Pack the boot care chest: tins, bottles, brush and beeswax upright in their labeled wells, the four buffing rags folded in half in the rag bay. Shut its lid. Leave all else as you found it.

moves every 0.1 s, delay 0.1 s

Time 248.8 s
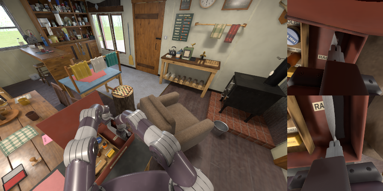C539 R453703356500600500552500585003e486597318 L411703381492600505552500585002e428599327

R493516486 L492515486
R493517486 L493516487500500501500
R493517487 L493517487
R494517487 L493517487
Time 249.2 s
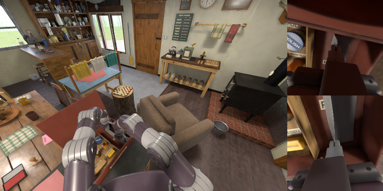C539 R449711350500600500552500585003e483602316 L407711376491599505552500585002e426602327

R494516487 L493517488
R495514489 L494514489
R496511491 L495511491
R498508494 L497507494
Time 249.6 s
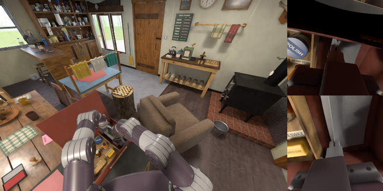C539 R446717346500600500552500585003e480607315 L405717372491599505552500585002e423606326

R500504496 L499503496
hold
L501499499
hold
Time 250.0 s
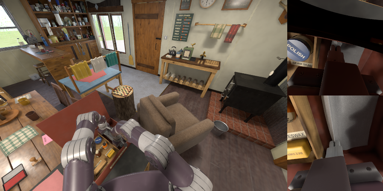C539 R446718345500600500552500585003e480608314 L404718371491599505552500585002e423606326

hold
R501500499500501500519 L501499500500500500520
hold
R501500499500500500500
hold
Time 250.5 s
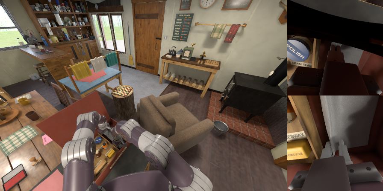C539 R446718345500600500553500585022e480608314 L404718371491600505552500585002e423607326

hold
hold
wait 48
R501496499 L500496499
R501493499 L500493498
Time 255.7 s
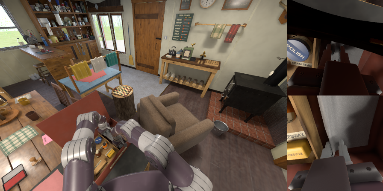C539 R446718345500600500552500585022e480608314 L404718371491599505552500585022e423606326

R501487498 L500487498
R501481497 L500481498
R503474497 L502473498500500499500
R506469499 L505468499499500498500
